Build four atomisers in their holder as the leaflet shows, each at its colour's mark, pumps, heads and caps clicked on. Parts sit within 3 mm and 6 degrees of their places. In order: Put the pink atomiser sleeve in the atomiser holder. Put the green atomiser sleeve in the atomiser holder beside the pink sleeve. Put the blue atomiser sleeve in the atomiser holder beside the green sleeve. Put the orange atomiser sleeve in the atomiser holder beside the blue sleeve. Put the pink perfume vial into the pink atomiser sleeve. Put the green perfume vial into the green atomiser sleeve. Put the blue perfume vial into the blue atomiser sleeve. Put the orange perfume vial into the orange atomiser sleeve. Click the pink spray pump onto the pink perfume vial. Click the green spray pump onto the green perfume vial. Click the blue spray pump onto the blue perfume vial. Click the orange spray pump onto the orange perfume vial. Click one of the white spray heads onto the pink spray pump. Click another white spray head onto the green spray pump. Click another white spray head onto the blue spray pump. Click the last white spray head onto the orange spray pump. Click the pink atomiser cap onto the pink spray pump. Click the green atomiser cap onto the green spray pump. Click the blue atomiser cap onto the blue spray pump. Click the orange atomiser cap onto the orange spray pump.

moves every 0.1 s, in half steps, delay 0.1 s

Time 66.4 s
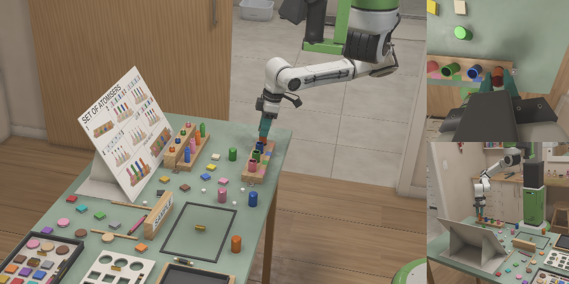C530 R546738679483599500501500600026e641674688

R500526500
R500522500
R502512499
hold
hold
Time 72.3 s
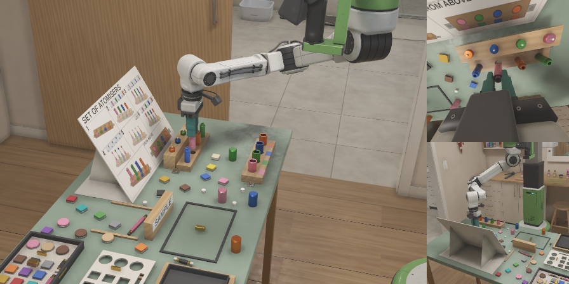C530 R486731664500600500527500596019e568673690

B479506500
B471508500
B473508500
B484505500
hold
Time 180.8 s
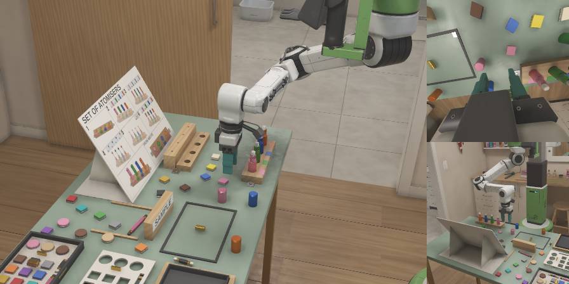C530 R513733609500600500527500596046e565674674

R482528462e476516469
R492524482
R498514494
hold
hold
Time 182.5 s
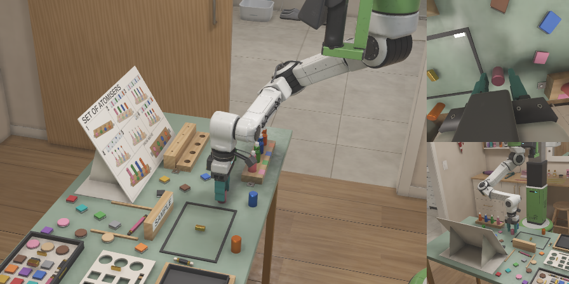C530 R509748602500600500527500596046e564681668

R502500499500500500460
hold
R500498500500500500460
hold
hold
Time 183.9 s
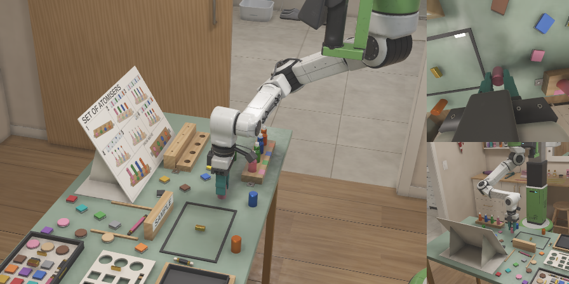C530 R510741602499600500527500596026e563677670

R527418538e521462543
R537428556
R545444570
R550456577
R554464581e580468555
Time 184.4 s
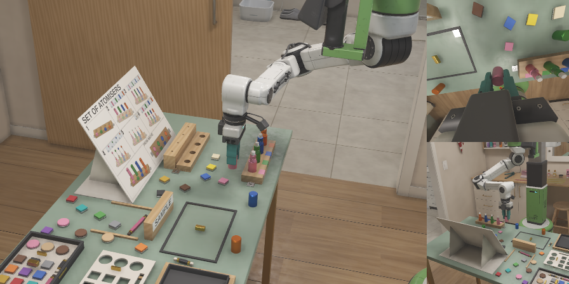C530 R520723618499600500527500596026e576669683

R555470579
R548480571
R538490558
R525500539
R516506522
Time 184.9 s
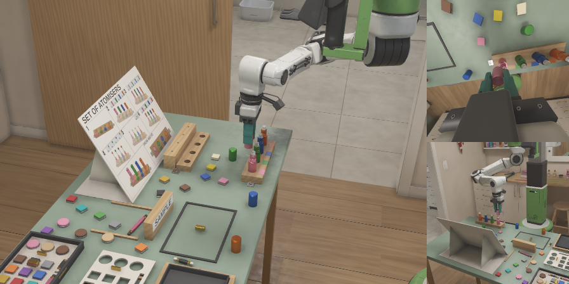C530 R531719635499600500527501596026e595664693

R508506509
hold
hold
hold
R506508498
R511516495
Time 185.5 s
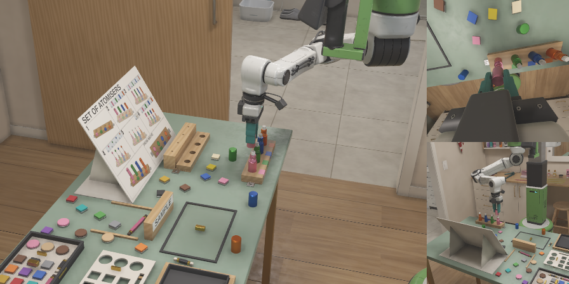C530 R533720636500600500527500596026e597664693

R512524497
R508528499
R504528498
R502526499
R500530500
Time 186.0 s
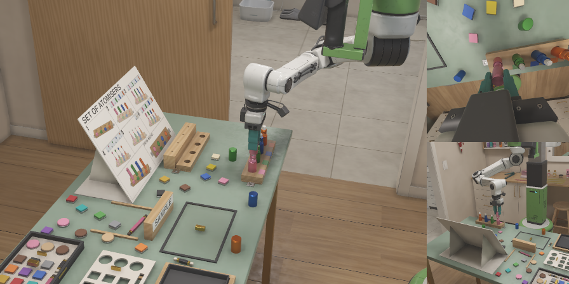C530 R535727635500600500527500596026e600668692

R500534500e502510495
R500530500
R500520500
R502512499
hold
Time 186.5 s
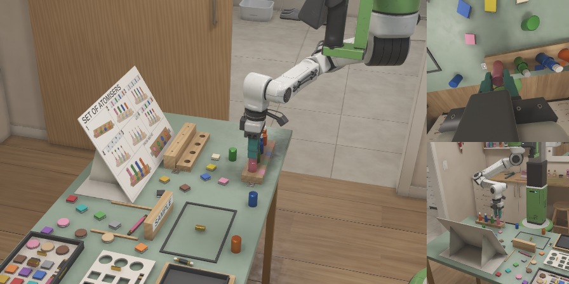C530 R535733635499600500527500596026e600670691

hold
R500502500
R500496500
R502492499
R502488499
R500492500
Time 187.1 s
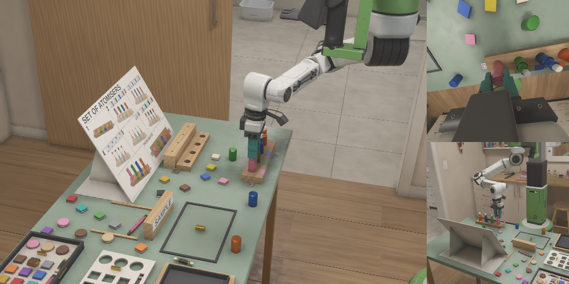C530 R535732635499600500527500596026e600670691

hold
hold
R500504500
R500508500
hold
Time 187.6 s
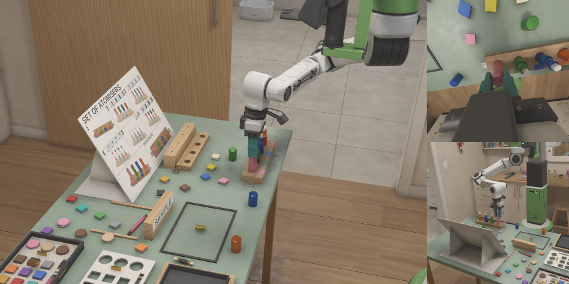C530 R535732635500600500527500596026e600670691

hold
hold
R500500500500500500513
hold
hold
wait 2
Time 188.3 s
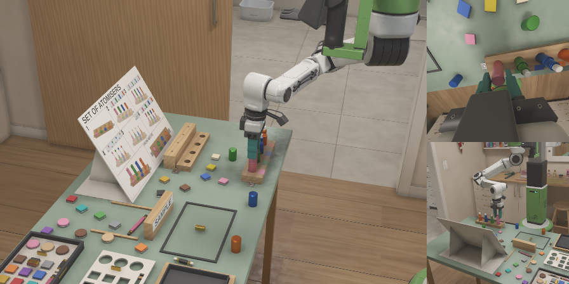C530 R535733635500600500527500596039e600670691

hold
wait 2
R502482499500500500507
R501462502
R495452509
R487454521
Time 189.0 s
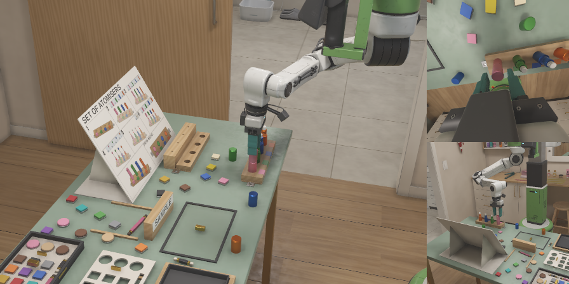C530 R534726636499600500527500596046e600667692

R476478545
R464510568
R456536580e506492504
R456550582e503498501
R461554573e499506498
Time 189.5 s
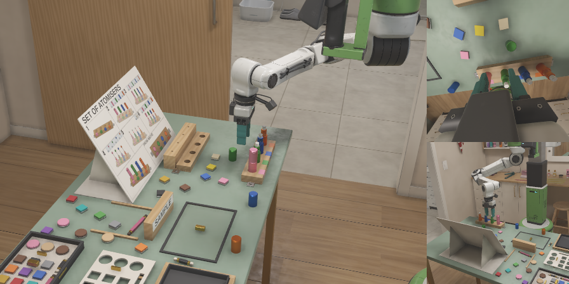C530 R525730653500600500527500596046e600664694

R469550559
R479538537
R491528519
R496516506
hold
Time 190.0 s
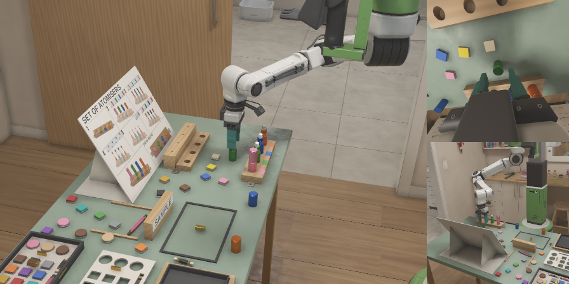C530 R520739663500600500527500596046e599666692

hold
hold
R502510499
R501522502
R500532500
R500534500
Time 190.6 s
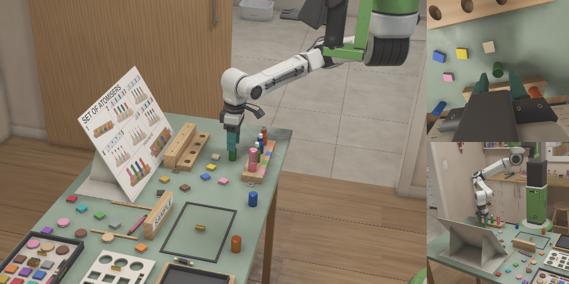C530 R520742663500600500527500596046e599669691

R500528500
R502520499
hold
R500502500
hold
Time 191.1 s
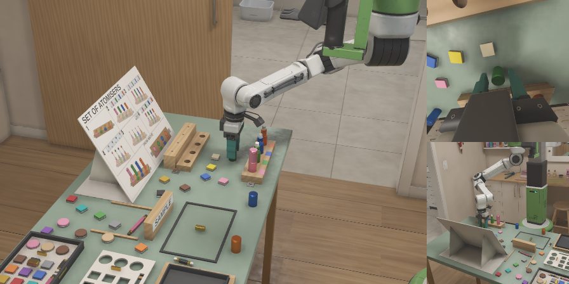C530 R520748663500600500527500596046e600671690

hold
R500500500500500500460
R500500500500500500460
R500498500500500500460
hold
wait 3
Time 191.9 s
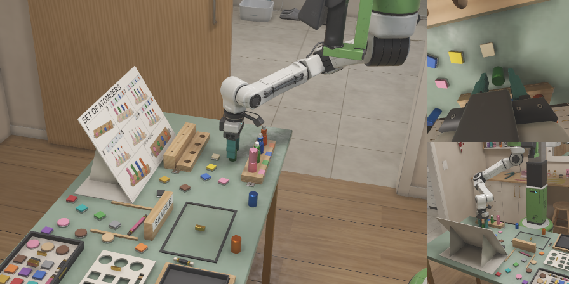C530 R520748663500600500527500596040e599671690

R500500500500500500460
hold
hold
hold
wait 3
R502482499
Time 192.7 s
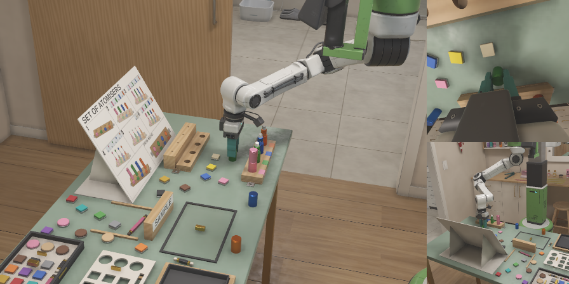C530 R520748663500600500527500596026e599671690

R504460498e503476512
R513432490e510464518
R527414477e518460521
R543412469e528464519
R553420462e529466516
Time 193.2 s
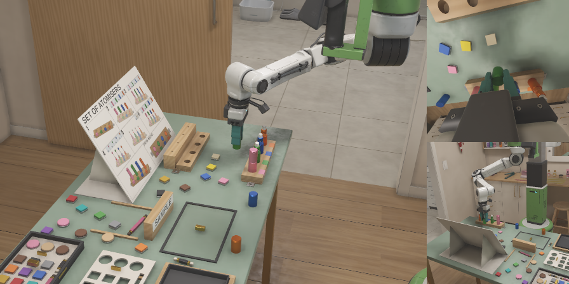C530 R525730658499600500527500596026e603663694

R553432460e527474512
R546450465
R533474475
R521492482
hold
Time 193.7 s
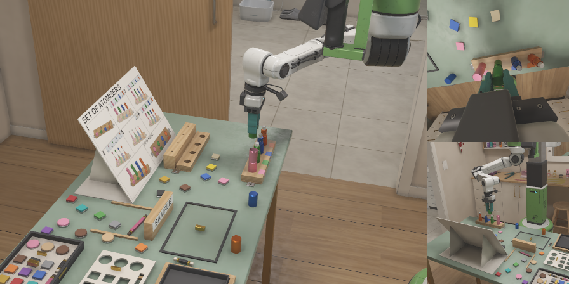C530 R536719650500600500527500596026e609659696

hold
R500500500
hold
R502502499
R507508497
R513516495
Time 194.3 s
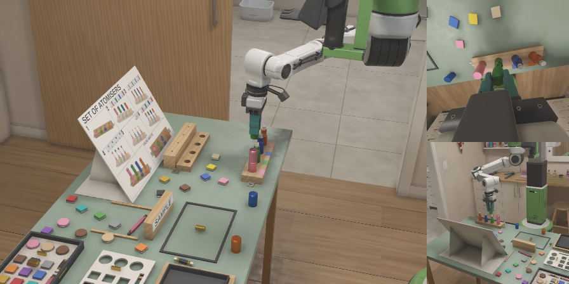C530 R537720650500600500527500596026e609660696

R512524497
R508528499
R504528500
R502526499
R502530499
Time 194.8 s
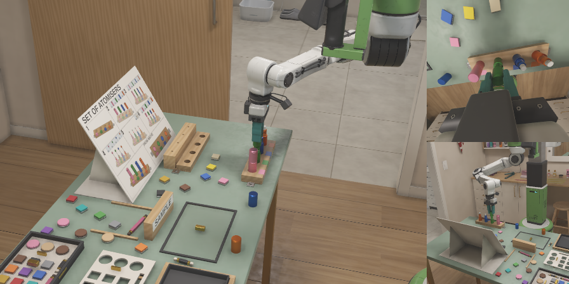C530 R539727649500600500527500596026e612664695

R500534500
R500530500
R500520500
R502512499
hold
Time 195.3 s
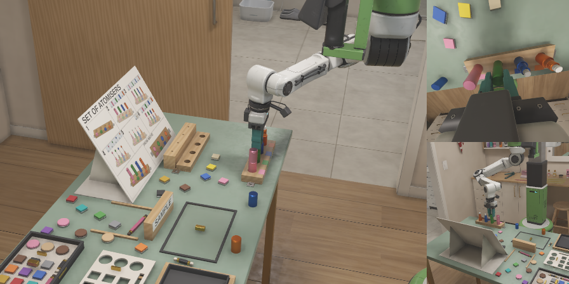C530 R539733650500600500527500596026e612667693

hold
R501504497
R499498498
R499494498
R499490498
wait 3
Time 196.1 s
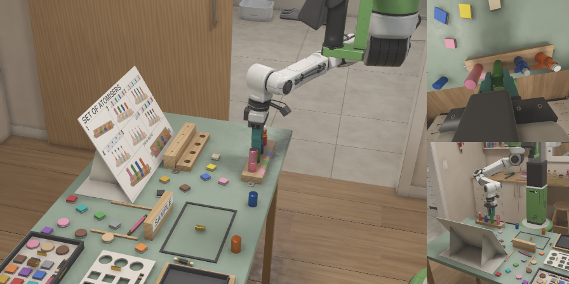C530 R538732650500600501527500596026e612666694

R502502499
R502506499
hold
R499502498
hold
hold
